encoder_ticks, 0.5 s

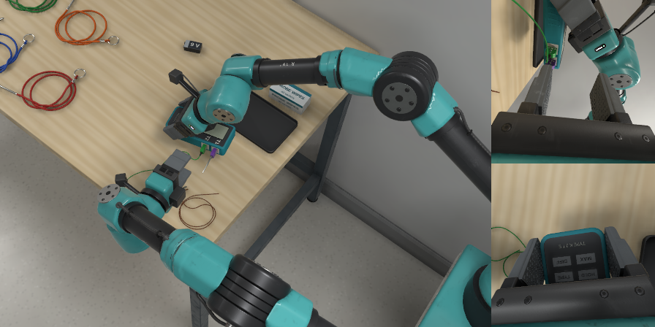R joints -8 59 62 152 -24 11, 864 -33 81, 62 17 -77, 22 -98 -4, 72. L joints 2 59 61 70 74 -26, 769 77 117, 12 -99 -8, 4 -8 100, 50. Camera 278 622 1400, 26 -43 -87, -81 -58 5
1959,2717,2758,3778,1779,2175,72,2076,2714,2744,2847,2892,1747,50

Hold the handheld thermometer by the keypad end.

1975,2761,2754,3768,1829,2140,62,2102,2676,2747,2828,2926,1773,50
